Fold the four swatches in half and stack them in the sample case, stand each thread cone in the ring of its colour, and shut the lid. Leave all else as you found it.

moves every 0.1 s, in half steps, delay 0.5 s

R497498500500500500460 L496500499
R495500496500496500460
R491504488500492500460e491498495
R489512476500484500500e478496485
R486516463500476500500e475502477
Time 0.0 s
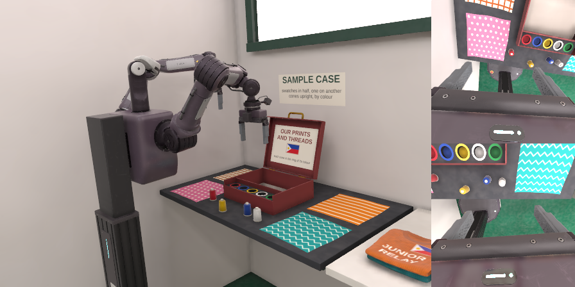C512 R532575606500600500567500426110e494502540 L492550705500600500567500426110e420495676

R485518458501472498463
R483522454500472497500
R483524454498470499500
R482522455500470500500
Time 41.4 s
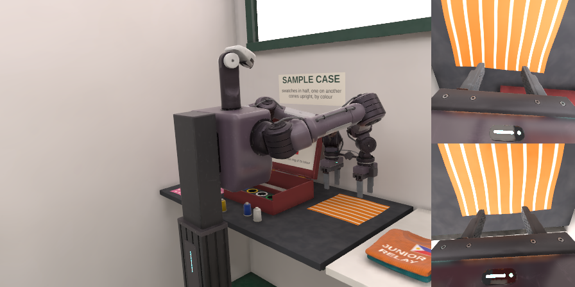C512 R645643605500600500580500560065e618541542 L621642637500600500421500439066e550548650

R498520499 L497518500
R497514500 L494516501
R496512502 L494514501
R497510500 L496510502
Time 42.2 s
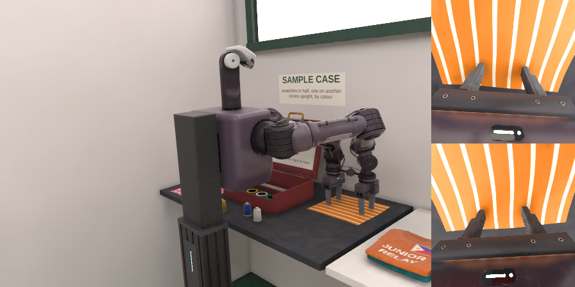C512 R646660605500600500580500560065e619554545 L622659637500600500421500439066e552561645

hold
R496504499500500500494 L494504501500500500493
hold
hold
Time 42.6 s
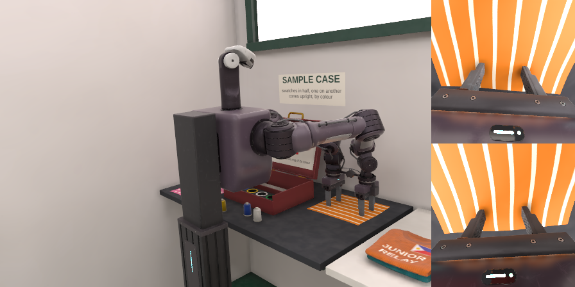C512 R646661605500600500580500560065e619555545 L622660637500600500421500439066e552562645

hold
hold
R497504500
R497504500500500500494 L494504501500500500495
hold
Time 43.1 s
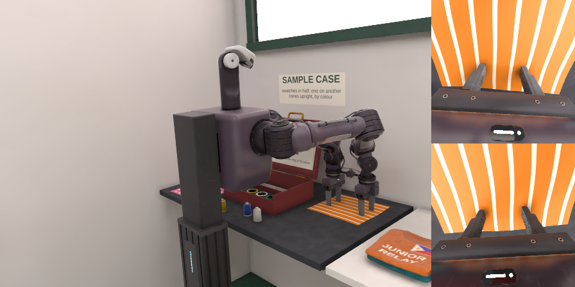C512 R646661605500600500580500560065e619555545 L622660637500600500421500439060e552562644

hold
hold
R497504500500500500495 L496504502500500500494
hold
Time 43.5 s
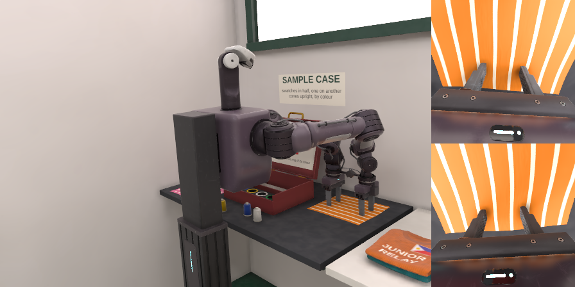C512 R646661605500600500580500560054e619555545 L622660637500600500421500439055e552562644

hold
hold
R497504500500500500493 L496504502500500500494
hold
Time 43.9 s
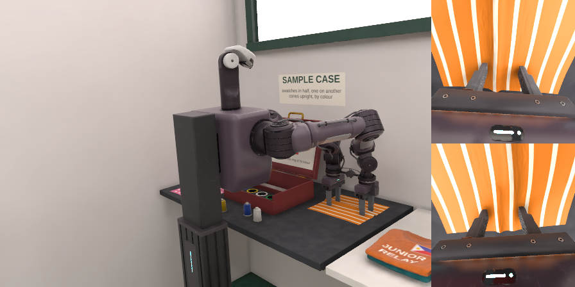C512 R646661605500600500580500560050e619555545 L622660637500600500421500439050e552562644

hold
hold
R497504500500500500496 L494506501500500500495
hold
hold
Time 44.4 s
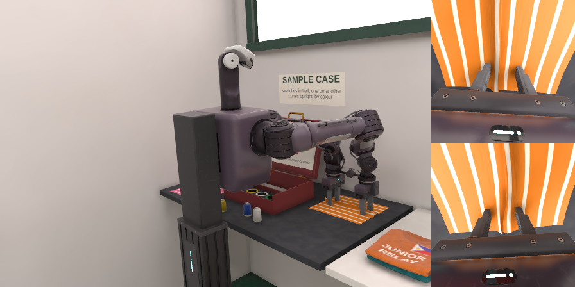C512 R646661605500600500580500560044e619555545 L622660637500600500420500439045e552562644

hold
R496504499500498500493 L496506502500500500493
hold
hold
R498504499 L494506501
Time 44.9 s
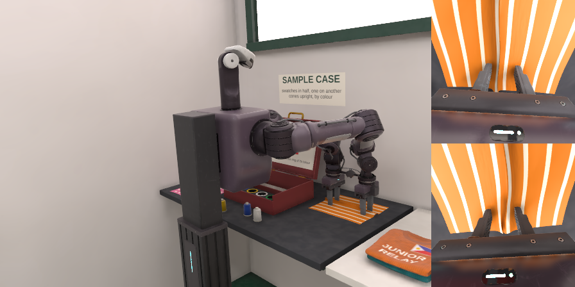C512 R646661605500600500580500560040e619555545 L622660637500600500420500439040e552562644

R498506499500500500495 L494506501500500500495
hold
hold
hold
R498506499500500500493 L496506502500500500492
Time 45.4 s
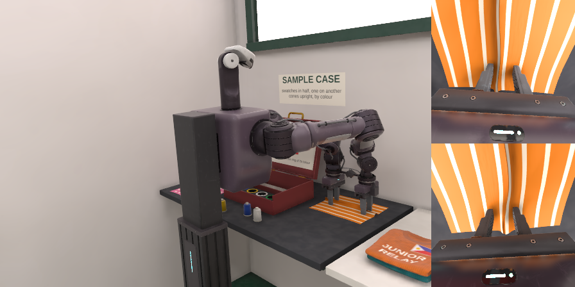C512 R646661605500600500579500561034e619555545 L622660637500600500420500439034e552562644

hold
hold
hold
R497506500500500500493 L496506502500500500493
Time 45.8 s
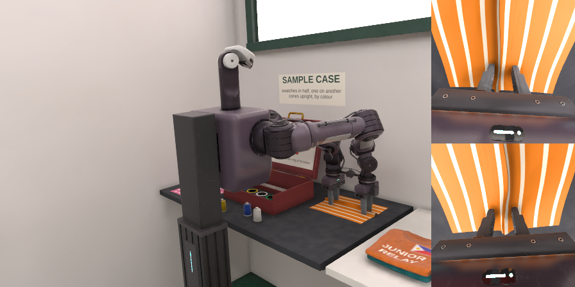C512 R646661605500600500579500561030e619555545 L622660637500600500420500439031e552562644

hold
hold
hold
R497506500500500500493 L494506501500500500493
hold
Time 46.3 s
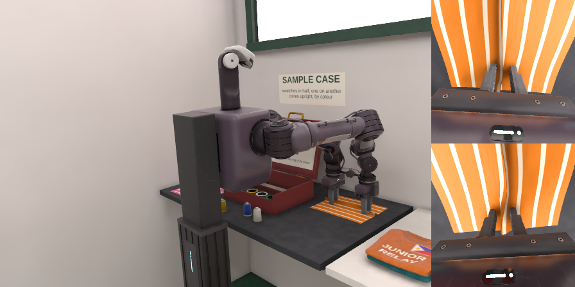C512 R646661605500600500579500561018e619555545 L622660637500600500420500439018e552562644

L496506502
hold
R498506499500500500494 L496506502500500500494
R498506499500500500494 L496506502500500500494
hold
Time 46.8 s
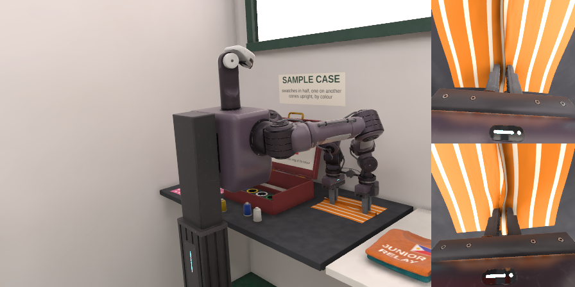C512 R646661605500600500580500561012e619555545 L622660637500600500420500440012e552562644

hold
hold
hold
hold
hold
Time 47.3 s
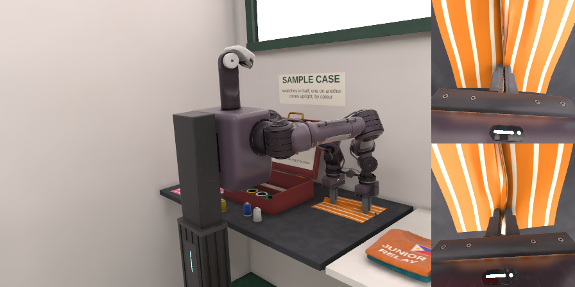C512 R646661605500600500580500561009e619555545 L622660637500600500420500440003e552562644

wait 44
R498498499498500499500 L496498502
R498490499 L496490502
R496476499 L494476501
R494464498501500498500 L493464499
R494454498 L493456499
R494450498 L493452499
R496444499 L493446499
R496442499 L493440499
R494436498 L493436499
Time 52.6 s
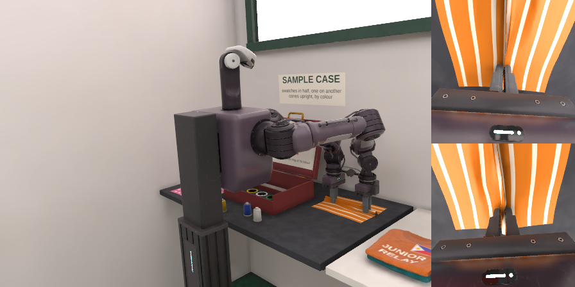C512 R646658605500600500580500561008e619552544 L622657637500600500420500440003e552559646

R492436497 L490436497
R490434497501500498500e492462494 L488434496
R485432496502500497500e493464487 L484432498502500497500
R480430497503500492500e495470478 L477432497505500494500e478446518
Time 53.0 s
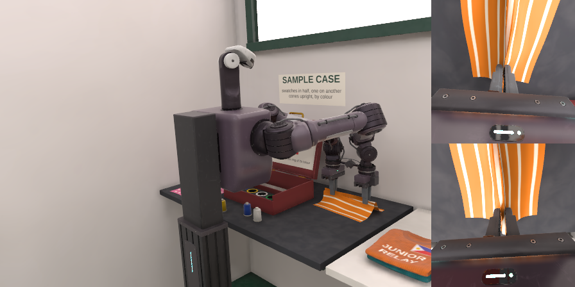C512 R646648605500600500579499561008e619548541 L622648637500600500420500440003e551553648

R474432497505500491500e493472474 L473432499506500492500e471436518
R468436498507500491500e490468471 L467436500507500491500e468444521
R466442501507500491500e486462476 L466444501509500489500e467458525
R465454506507500491500e488468483 L463456504507500491500e467460522
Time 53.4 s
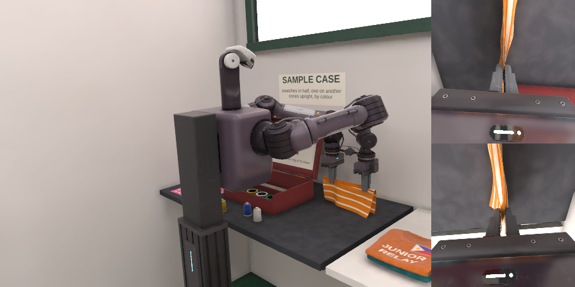C512 R644632604501600501580498561008e618538536 L620632636501600500420501440003e548542652

R461466510507500491500 L461466510506500492500e464460520
R453474521507500491500 L454472522507500491500e458468531
R447476532506500492500 L445478531507500491500e449476542
R442480541505500491500 L442482541506500492500e447482545
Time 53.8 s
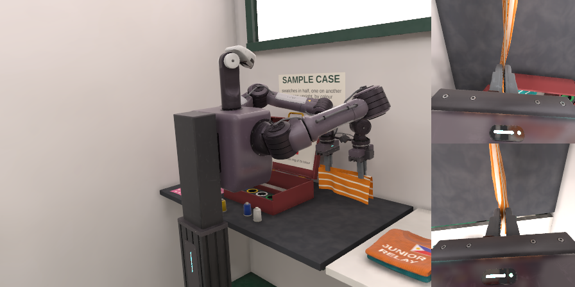C512 R639618604508599506579490560008e615531529 L615617636508600506421510440003e540529658

R444488545505500491500e489478540 L444488545505500494500e448490543
R450494547505500494500e485472544 L450494547505500494500e451494540
R457496548507500495500e487480546 L457498548505500494500
R457498548505500494500 L459498549505500494500
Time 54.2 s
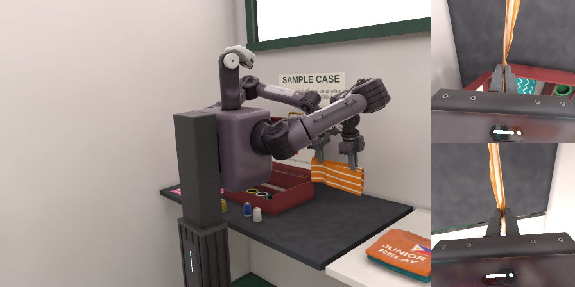C512 R630610607515598512578481559008e613527527 L606610639515598512422519441003e529521665

R457498548505500494500 L457498548505500494500
R458498551505500494500 L458498551505500494500
R458500551505500494500 L456498552504498495500
R456500552504498495500 L456500552504498495500
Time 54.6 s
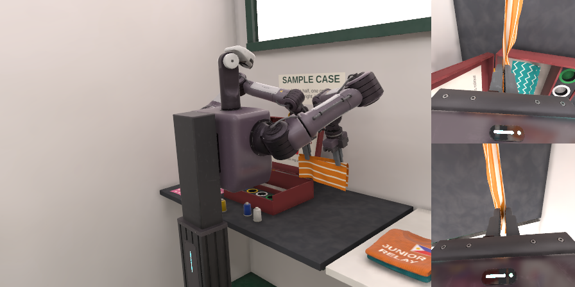C512 R620608616521597515577475558008e611523534 L596608648520597515423525442003e520519672

R459498552504500495500e478496557 L458498551505500497500e444506522
R459498549504500495500e474496556 L460498550505500497500e441506520
R459498549504500495500e474500556 L460498550504500495500e442522525
R459498552505500497500e474504556 L459498552504500495500
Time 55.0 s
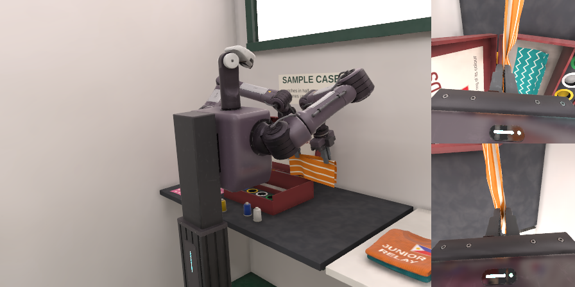C512 R610608628526595519576468557008e608521548 L586608660525595519425532442003e505521682

R462500554505500497500e469504555 L461502553504500495500
R463502557504500495500 L463502557505500497500
R463504557504500495500 L464502558505500497500
R467506555504498495500 L465506554504500495500
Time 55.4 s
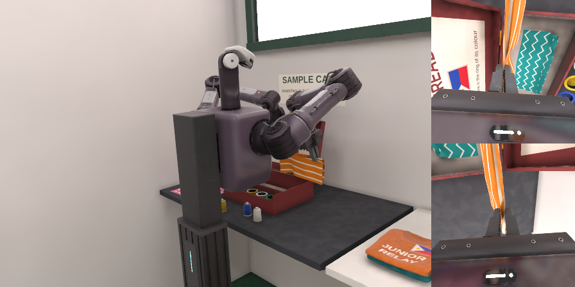C512 R601608640529593521574464557008e602520561 L577608672529593522426536443003e491523688

R470508550504498495500 L468508551504500495500
R474514543505500494500 L474514546504500495500
R477522538507500495500 L480522538504498495500e463546509
R484540530505500497500 L484540530505498497500
